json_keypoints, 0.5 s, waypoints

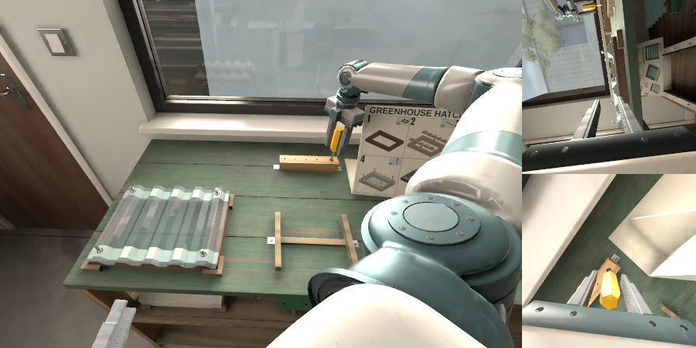R 412 -739 107, 0 0 -100, -95 31 0, 55. L 440 28 68, 67 -74 1, 0 0 -100, 40. Base. Head -45 44. Camera 110 -61 644, 51 -51 -70, -71 -71 0
{"right": {"points": [412.5, -739.0, 227.1, 447.8, -750.2, 107.0, 376.4, -727.3, 107.3]}, "left": {"points": [359.4, 117.1, 67.1, 440.4, 28.3, 37.5, 440.2, 28.6, 97.8]}, "base": [0.0, 0.0, 0.000], "head": [-0.786, 0.768]}

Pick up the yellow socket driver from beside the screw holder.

{"right": {"points": [411.6, -738.4, 227.3, 420.9, -741.3, 107.3, 401.9, -735.2, 107.3]}, "left": {"points": [359.1, 117.0, 67.1, 440.2, 28.3, 37.6, 440.0, 28.6, 97.9]}, "base": [-0.1, 0.0, 0.000]}
